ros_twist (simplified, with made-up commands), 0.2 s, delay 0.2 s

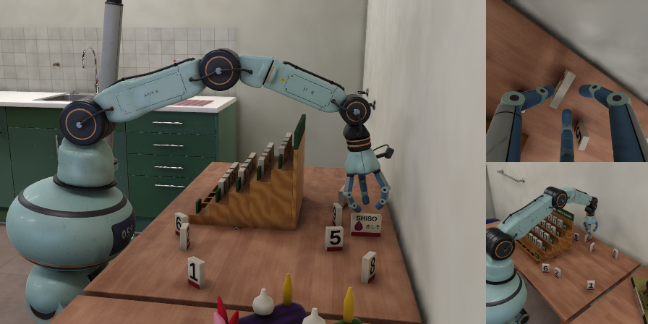R 702 77 912, 19 2 -98, 8 -100 -1, 44, tips 0 -31 146, 26 15 146, -26 15 146. Base. Camera 613 -1229 1333, -18 96 -24, 98 18 0

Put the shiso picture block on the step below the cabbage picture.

twist: {linear: {x: -0.001, y: 0.003, z: -0.085}, angular: {x: 0.00, y: 0.00, z: 0.00}}
gripper: {position: 0.045}
thumb: {thumb_x: 0.000, thumb_y: 0.000, thumb_z: 0.000}
index: {index_x: 0.000, index_y: 0.000, index_z: 0.000}
middle: {middle_x: 0.000, middle_y: 0.000, middle_z: 0.000}
cmd_vel: {linear: {x: 0.000, y: 0.000}, angular: {z: 0.00}}
